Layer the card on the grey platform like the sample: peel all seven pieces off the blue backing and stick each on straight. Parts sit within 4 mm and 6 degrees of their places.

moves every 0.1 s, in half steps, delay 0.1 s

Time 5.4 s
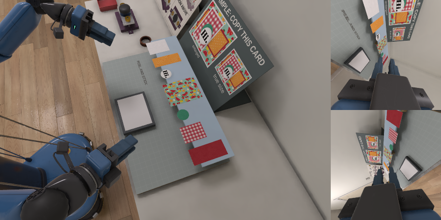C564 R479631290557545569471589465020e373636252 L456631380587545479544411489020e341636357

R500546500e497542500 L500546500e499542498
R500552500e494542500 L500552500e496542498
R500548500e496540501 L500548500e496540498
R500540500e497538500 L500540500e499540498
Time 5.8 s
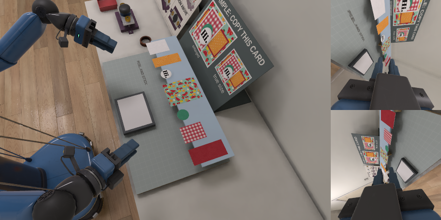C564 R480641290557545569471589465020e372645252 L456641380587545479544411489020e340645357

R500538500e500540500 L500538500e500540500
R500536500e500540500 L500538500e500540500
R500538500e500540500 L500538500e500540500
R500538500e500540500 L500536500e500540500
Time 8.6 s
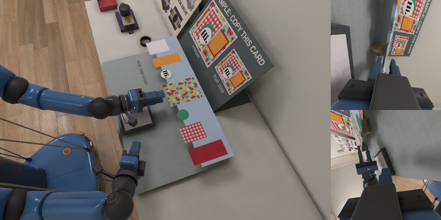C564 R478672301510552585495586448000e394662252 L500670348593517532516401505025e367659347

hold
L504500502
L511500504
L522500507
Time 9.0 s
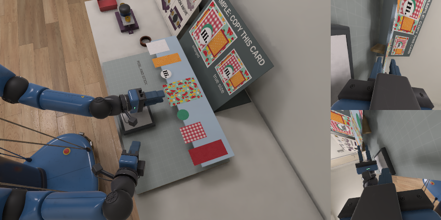C564 R477672302510552585495585448000e394662252 L500670348593517532516401505025e368659347

L526502509
L521500509499500498500
L512500505
L507500502
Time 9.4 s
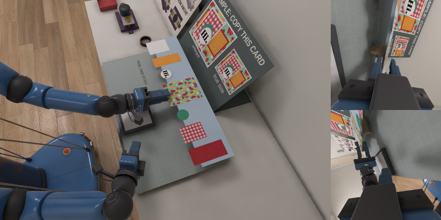C564 R477672302510552585495585448000e394662252 L505670350593517532516401506025e372657346

hold
hold
L498500501500500500475
hold
hold
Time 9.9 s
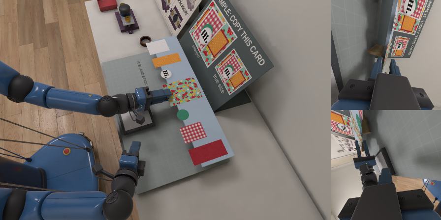C564 R477672302510552585495585448000e394662252 L506670350593517532516401506025e373657346

hold
hold
hold
hold
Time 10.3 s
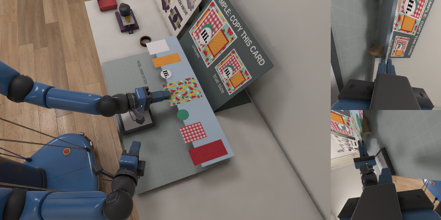C564 R477672302510552585495585448000e394662252 L506670350593517532516401506001e373657347

L499502498
hold
hold
R497502508500496500500 L500496500498500504500
R496504520500492500500 L503488500497500508500
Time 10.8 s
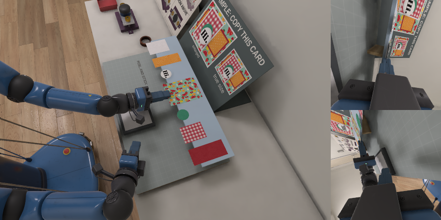C564 R477672302510552585495585448000e394662252 L506670350593516532515401505000e373657347

R495506534498488501500 L504474502495500512500
R491508542498486501500 L503464503495504515500
R491508535498488501500 L493458501496514511500
R494504524500492500500 L483458499497522505500
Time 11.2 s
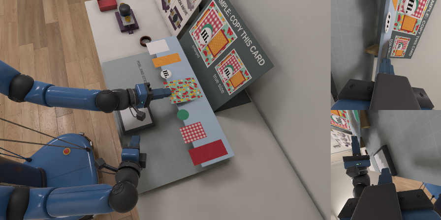C564 R476674308502552585499585448000e397661253 L507665350592526530524403508000e374656347

R496500511500496500500 L475462498498530501500
R497500503 L469466498499536498500
L468480496499536498500
R500500500 L469492498500536497500
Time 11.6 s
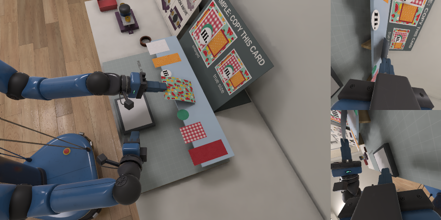C564 R475674311499553585501585447000e398661254 L501657350595528510528404504000e368659351

L469500498500538497500
L469500498497538497500
L469498498497538497500
L468500496500538497500
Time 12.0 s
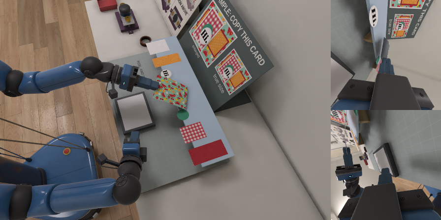C564 R475674311499553585500585447000e398661254 L494656350595526483526404497000e362662355

L469500495500536497500
L470500497497536497500
L469500498497538497500
L469504498499538498500
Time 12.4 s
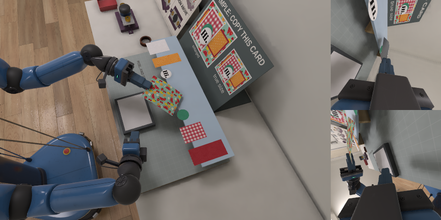C564 R475674311499553585500585447000e398661254 L487656349587524457522403491000e360662359

L468510496499538498500
L468516496500538497500
L469522498500538497500
L469524498499536498500
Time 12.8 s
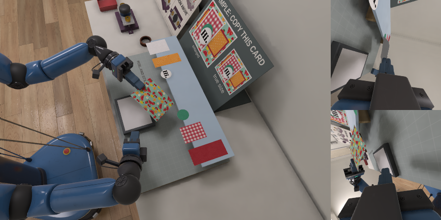C564 R475674311499553585500585447000e398661254 L480658349572522434517402486000e364661363

L469524498499536498500
L469524498499536498500
L470526497499536498500
L472524498499536498500
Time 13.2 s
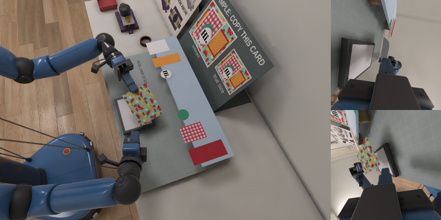C564 R475674311499553585500585447000e398661254 L473664348551520416511402483000e369658368

L477518498500528500500
L485510498502516499500
L492504499500508500500
L497500500
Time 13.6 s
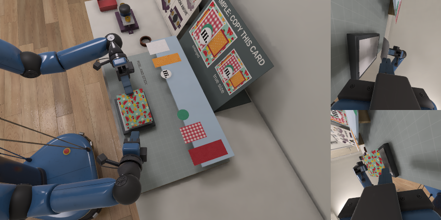C564 R476674312499553585500585447000e398661254 L468668348533519408506402482000e375654371

hold
hold
R499502508 L500506500
R500504521 L498514501503500500500
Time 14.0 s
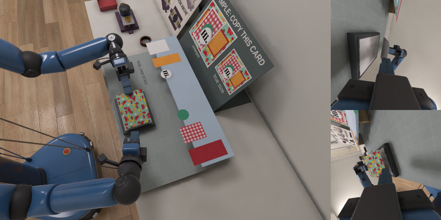C564 R475674312499553585500585447000e398661254 L468668348532519407506402482000e376654371

R499506538 L497522505
R498510549 L497530508503500500500
R498512555 L497534508504500502500
R498512552 L498530507504500502500
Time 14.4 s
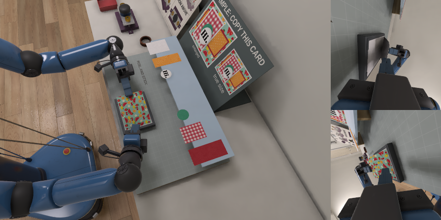C564 R475676321499553585500585447000e399661257 L467674349532521407506402480000e376654372

R499514535499500498500 L500524506504500502500
R499516520 L498518504507500502500
R499518508 L498512501
R500518503 L500506500504500502500
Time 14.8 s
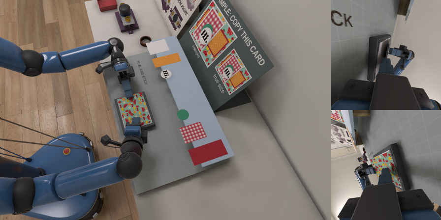C564 R475680328499553585501585447000e399660259 L467679350531525408508403476000e376654372

R500512500 L500502500
R500508500
hold
hold
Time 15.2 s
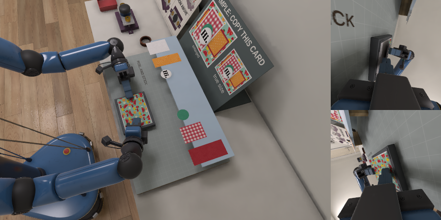C564 R475682328499553585501585447000e399660259 L467679350531526409508403475000e376654372

L500502500500500500510
L500500500500500500509
L500500500
hold
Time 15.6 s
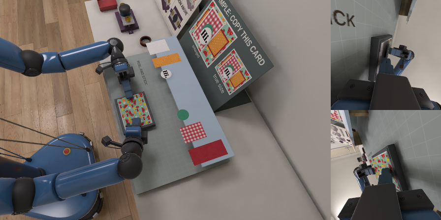C564 R475682328499553585501585447000e399660259 L467680350531526409508403475004e376654372

hold
hold
L498500504
L497500508
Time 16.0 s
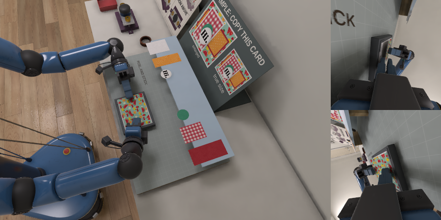C564 R475682328499553585501585447000e399660259 L467680350531526409508403475008e376654372

L496498517
L494498524
L494500524
R500504500 L494500521
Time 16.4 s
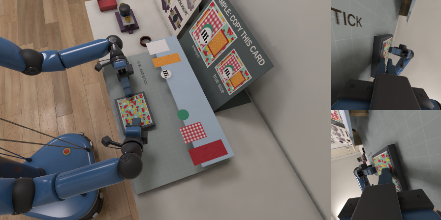C564 R475682328499553585501585447000e399660259 L466679354531526409508403475008e376653373

R500500500 L496498514
R500490500
R497486508
R491488523
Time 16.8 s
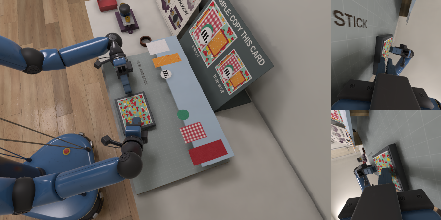C564 R475680328499553585501585447000e399661259 L465679357531526409508403475008e376653375

R486494536
R483500547 L498500501
R486506542
R491512523
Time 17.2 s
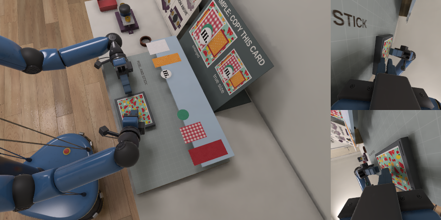C564 R472680337499553585501585447000e398661261 L465679357531526409508403475008e376653375

R497514508
R498512501
R499508498
hold
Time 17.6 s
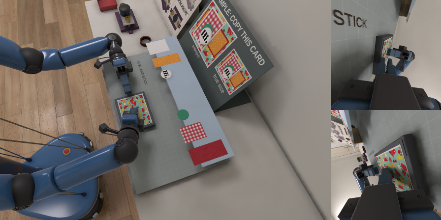C564 R472682339499553585501585447000e398661262 L465679357531526409508403475008e376653375

hold
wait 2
L503500500
hold
hold
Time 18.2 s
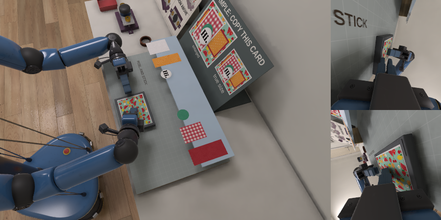C564 R471682339499552585501585448000e397661262 L465679357531526409508403475008e376653375

hold
R500502500 L500496500
R500496500 L498492501503496500492
R503484495500504500500 L497488503508490503500
R511472488502508499500 L493486504514484509500
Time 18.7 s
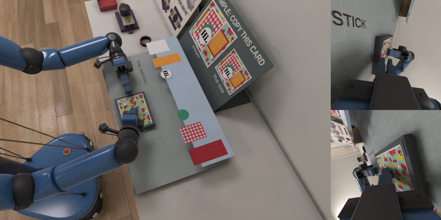C564 R472681339499553585501585447000e398661262 L465679357532527409509404474008e375654374

R522468476505516496500 L489486502518478511500
R532470464506524495528 L489488502519476510500
R540478457509528495500 L488488505520476511500
R546484455509532495500 L491490505519478510500
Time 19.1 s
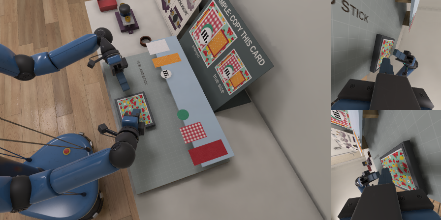C564 R476675334510550586497586450000e395662260 L463676358543541420520409465000e367659370

R547492454510534494500 L493494504514482507500
R547494451509534492500 L495494504510488505500
R546496452509534492500
R546496452510536494500
